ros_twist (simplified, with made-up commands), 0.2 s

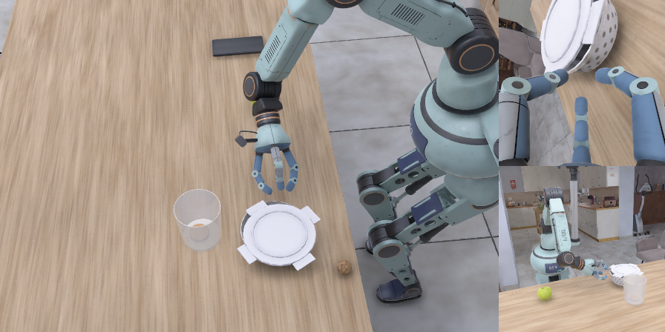R 438 214 837, -7 86 -50, 4 -50 -87, 39, tips 0 -27 146, 24 13 147, -24 13 147. Camera 538 1136 2040, -2 -64 -77, -100 8 -4

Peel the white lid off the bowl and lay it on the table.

twist: {linear: {x: -0.095, y: 0.011, z: 0.004}, angular: {x: 0.00, y: -0.02, z: -0.63}}
gripper: {position: 0.038}
thumb: {thumb_x: 0.000, thumb_y: 0.000, thumb_z: 0.000}
index: {index_x: -0.006, index_y: -0.001, index_z: -0.001}
middle: {middle_x: 0.006, middle_y: 0.000, middle_z: -0.001}
